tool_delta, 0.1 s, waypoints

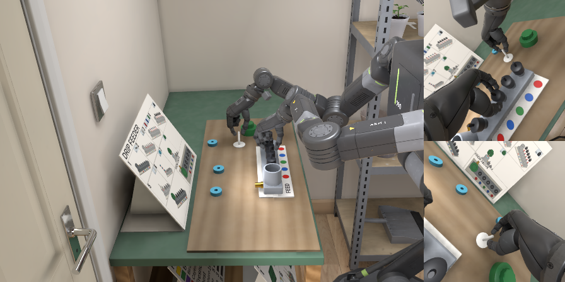R 50 775 1455, 0 100 0, -98 0 -20, 6, tips 15 31 124, 16 61 126, 6 43 74, -10 40 66, -21 39 60. L 151 757 1308, 0 100 0, 89 0 -46, 30, tips 14 -23 125, 24 -69 126, 6 -68 125, -10 -43 56, -22 -41 51. Base. Camera 843, -3 49 87, 100 7 0

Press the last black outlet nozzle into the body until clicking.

R501500501500500499494t500504500i501495500m500499500r500500500l500500500 L487496470500500500524t501512500i499485500m500483500r500502506l500501504 B500500500
